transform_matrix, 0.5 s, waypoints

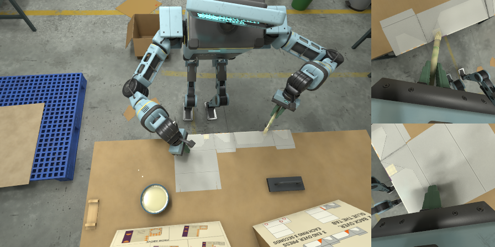R 629 -193 775, 13 42 -90, 95 -30 0, 0. L 476 259 817, 27 -17 -95, -56 -83 -1, 14. Base. Camera 914 -253 1679, -43 6 -90, 6 100 4
right matrix: 0.269 0.954 0.132 0.629 0.858 -0.300 0.417 -0.193 0.438 0.001 -0.899 0.775; gripper: 0.000
left matrix: 0.784 -0.562 0.265 0.476 -0.535 -0.827 -0.174 0.259 0.317 -0.006 -0.948 0.817; gripper: 0.014
base: 0.000 0.000 0.000

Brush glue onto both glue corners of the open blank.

right matrix: 0.271 0.954 0.127 0.629 0.860 -0.300 0.413 -0.193 0.432 -0.003 -0.902 0.772
left matrix: 0.789 -0.561 0.252 0.484 -0.536 -0.828 -0.164 0.260 0.301 -0.006 -0.954 0.815; gripper: 0.000
